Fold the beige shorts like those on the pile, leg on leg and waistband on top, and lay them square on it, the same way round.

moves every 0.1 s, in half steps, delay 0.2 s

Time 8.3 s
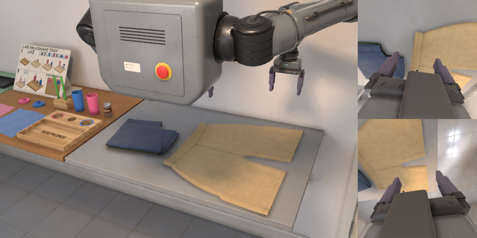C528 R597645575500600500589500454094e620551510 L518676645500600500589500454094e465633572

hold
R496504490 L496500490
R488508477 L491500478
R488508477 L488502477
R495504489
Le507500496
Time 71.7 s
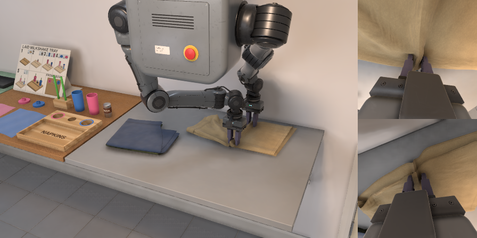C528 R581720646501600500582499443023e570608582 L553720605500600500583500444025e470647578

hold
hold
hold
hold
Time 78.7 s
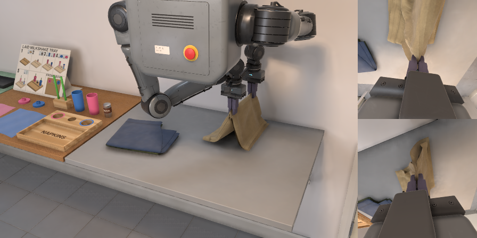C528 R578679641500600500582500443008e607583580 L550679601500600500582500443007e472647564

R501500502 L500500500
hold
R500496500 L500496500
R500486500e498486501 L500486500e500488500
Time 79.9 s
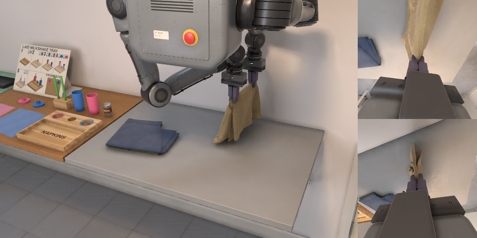C528 R578665641500600500582500443008e607570580 L551665601500600500583500443007e473635564

R500458500e498460501 L500458500e500460500
R500460500e498460501 L500460500e500460500
R500460500e498460501 L500462500e500460500
R500468500e497464502 L500468500e498460501
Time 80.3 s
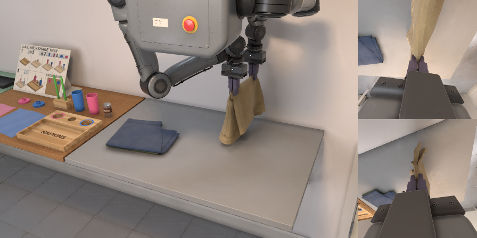C528 R578655641500600500582500443008e607558580 L551655601500600500582500443007e473623564

R500480500e496474500 L500480500e497470502
R500494500
hold
hold
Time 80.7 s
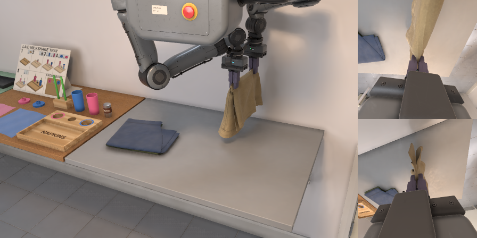C528 R578649641500600500582500443008e607553580 L551649601500600500582500443007e472617564

hold
hold
hold
hold
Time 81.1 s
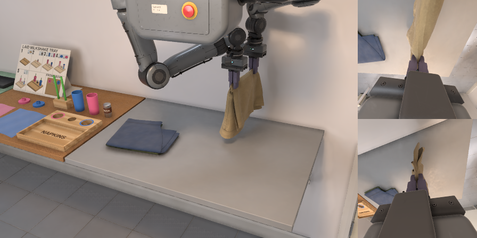C528 R578649641500600500582500443008e607553580 L551649601500600500582500443007e472617564

hold
hold
hold
hold
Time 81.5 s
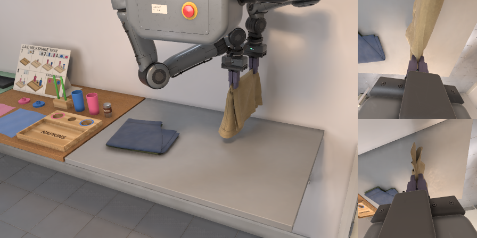C528 R578649641500600500582500443008e607553580 L551649601500600500582500443007e472617564

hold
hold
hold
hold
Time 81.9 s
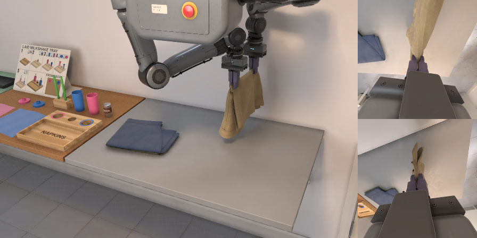C528 R578649641500600500582500443008e607553580 L551649601500600500582500443007e472617564

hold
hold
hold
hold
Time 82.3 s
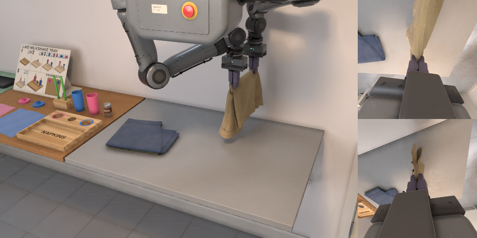C528 R578649641500600500582500443008e607553580 L551649601500600500582500443007e472617564

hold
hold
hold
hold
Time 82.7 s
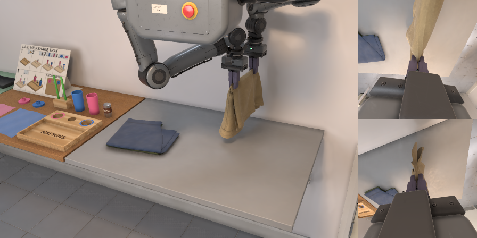C528 R578649641500600500582500443008e607553580 L551649601500600500582500443007e472617564

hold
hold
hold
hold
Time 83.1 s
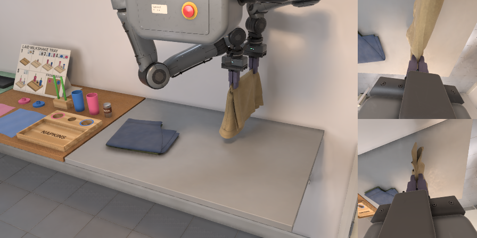C528 R578649641500600500582500443008e607553580 L551649601500600500582500443007e472617564

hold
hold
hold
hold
